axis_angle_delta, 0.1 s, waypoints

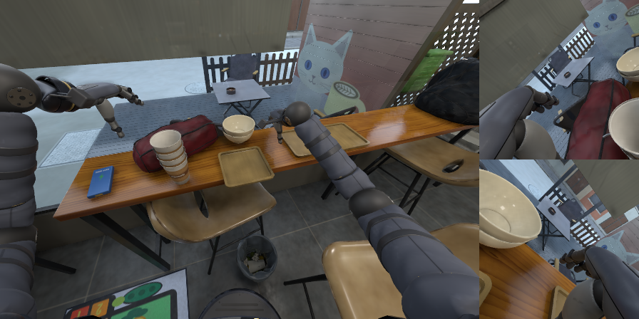R 708 -154 1095, 28 -12 -95, 94 22 25, 96, tips 15 -12 123, 21 106 124, 4 106 125, -13 107 121, -27 101 104. L 549 320 1252, 36 -7 -93, -91 19 -37, 96, tips 15 12 123, 21 -104 125, 4 -107 126, -13 -106 122, -28 -104 102. Base. Head 0 45. Camera 132 1 1494, 71 0 -71, 0 -100 0

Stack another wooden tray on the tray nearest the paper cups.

right position: 0.6 -3.1 -0.9; rotation: -0.45 0.89 -0.11 4.5; thumb: 0.0 0.0 0.0; index: 0.0 -0.1 0.0; middle: 0.0 0.0 0.0; ring: 0.0 0.0 0.0; little: -0.1 0.3 -0.2
left position: 0.0 0.0 0.0; rotation: -0.66 0.50 -0.56 0.3; thumb: 0.0 0.0 0.0; index: 0.0 -0.2 0.0; middle: 0.0 0.0 -0.1; ring: 0.0 0.0 0.0; little: 0.1 0.1 0.0
base: 0.0 0.0 0.0
